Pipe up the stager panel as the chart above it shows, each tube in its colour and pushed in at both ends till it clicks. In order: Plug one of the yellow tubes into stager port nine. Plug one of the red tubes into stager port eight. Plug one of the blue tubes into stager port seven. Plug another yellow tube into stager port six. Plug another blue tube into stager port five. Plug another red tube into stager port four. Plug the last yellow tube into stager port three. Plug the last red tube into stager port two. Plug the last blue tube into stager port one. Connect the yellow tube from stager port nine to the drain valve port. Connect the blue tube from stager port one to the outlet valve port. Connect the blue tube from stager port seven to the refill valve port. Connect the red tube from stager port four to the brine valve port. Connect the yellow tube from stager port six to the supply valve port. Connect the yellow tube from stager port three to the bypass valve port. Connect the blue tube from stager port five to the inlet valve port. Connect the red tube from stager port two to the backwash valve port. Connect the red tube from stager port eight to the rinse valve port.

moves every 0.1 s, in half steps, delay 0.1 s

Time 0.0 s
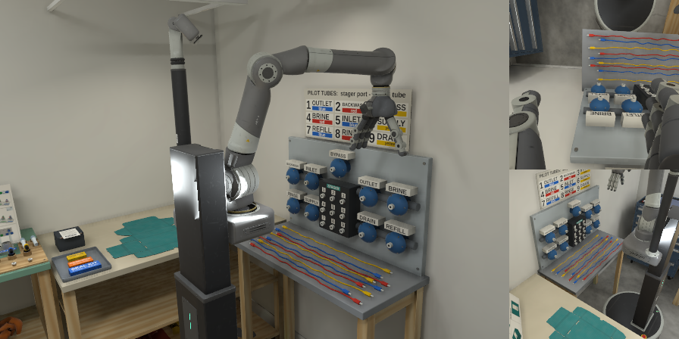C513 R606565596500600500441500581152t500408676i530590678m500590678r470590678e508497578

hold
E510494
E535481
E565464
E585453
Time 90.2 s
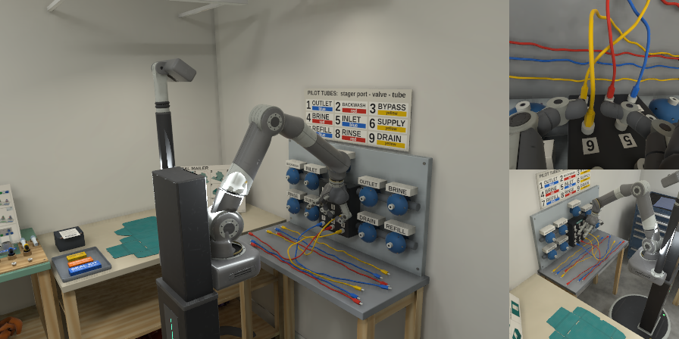C513 R580654665500596527436479574018t500478658i530624657m500520660r470624657e508538599

R492454467500504500500
R499468457499510497500
R510492438499520497500
R521514421500528496500
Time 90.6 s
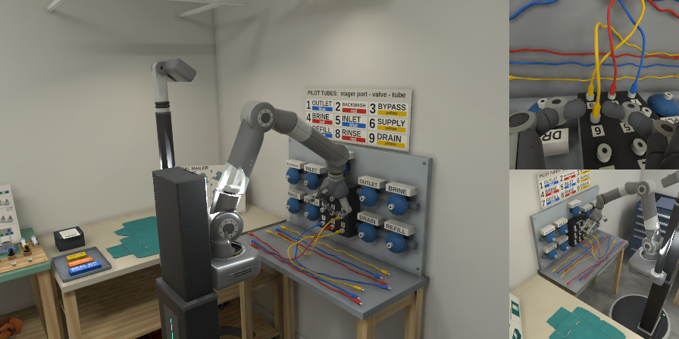C513 R580648655504596527442480579020t500477658i530624657m500521660r470625657e500534594

R529526415500532496500
R533530412499534494500
R534530415499536494500
R534530415499536494500
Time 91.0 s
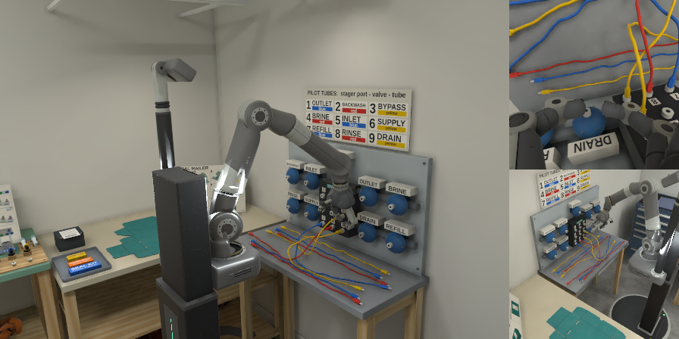C513 R587654635515596524465482592020t500477658i530624657m500521660r470625657e499533590

R536534419497536493500
R536538423494536494500
R534542429494534494500
R536548438493534493500
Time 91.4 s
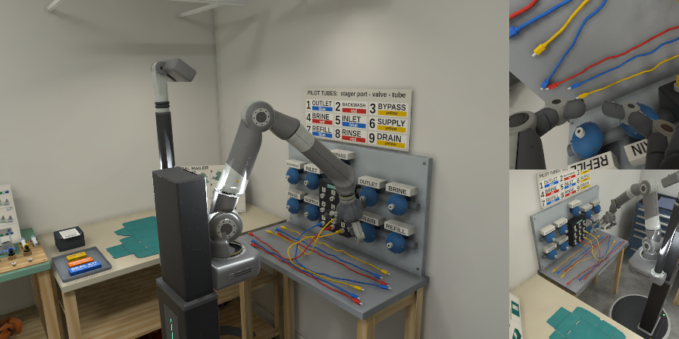C513 R595662618524596517490485598020t500477658i530624657m500521660r470625657e503535590

R533560450489534495500e539520536
R529566469489532495500e544526551
R521558485489524495500
R513544494490516496500
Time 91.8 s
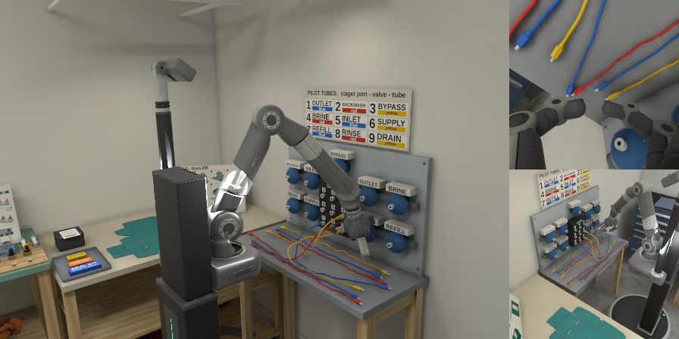C513 R602676609529596503514492599020t500477658i530624657m500521660r470625657e512540598

R506524501494508499500
hold
hold
hold
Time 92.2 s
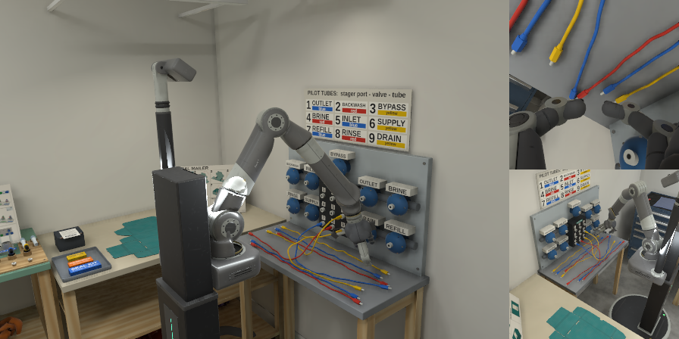C513 R602679609530596500517495598020t500477658i530624657m500521660r470625657e514542602

R510524511501500510500t500498500m500502500
R522550525502500520500
R533560549503498525500m500502500
R534558566506498528500
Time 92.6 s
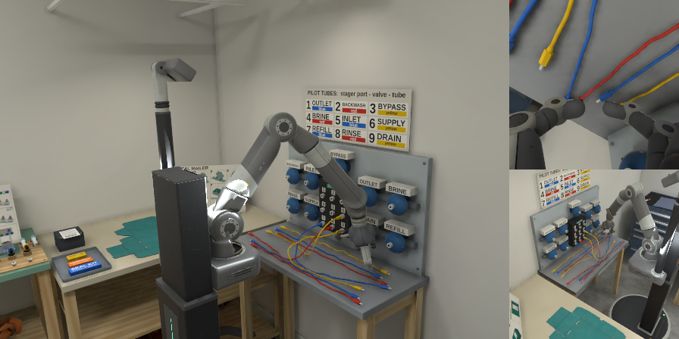C513 R607688615517599501517496598023t500475658i530624657m500522660r470625657e525550605

R525554558505498522500
R518552539503498514500
R508542521503498507500
R501534506
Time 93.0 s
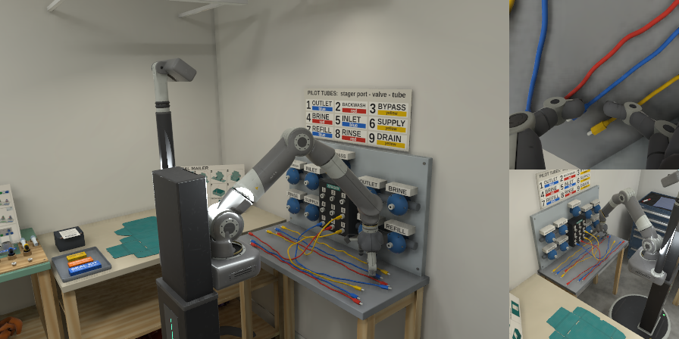C513 R610699625504600503517496599024t500475658i530624657m500523660r470625657e537562609

R498518499
R498506499
Rt500499501
hold
Rt500504501m500496500
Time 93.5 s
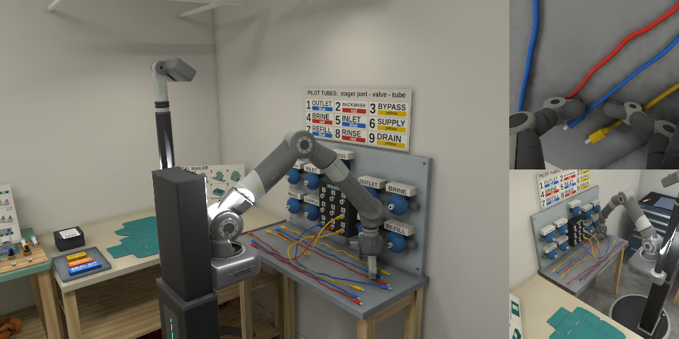C513 R610701625505600503516496599024t500476657i530624657m500523660r470625657e538563609

Rt500505501m500495500
R501504498m500495500
Rt500500501m500495500
Rt500499500m500495500
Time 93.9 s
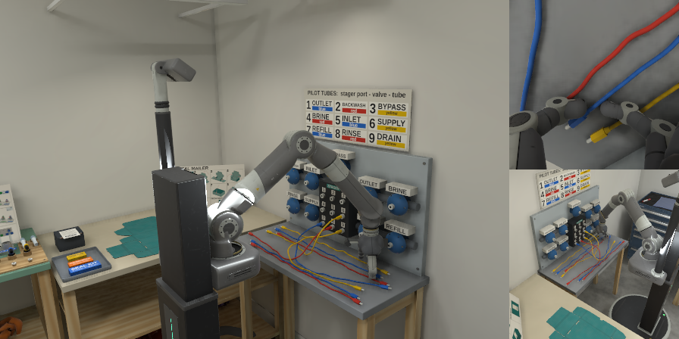C513 R610701624505600503517496599016t500478658i530624657m500518660r470625657e538563609

Rm500495500
Rt500499500m500495500
Rm500495500
Rm500495500
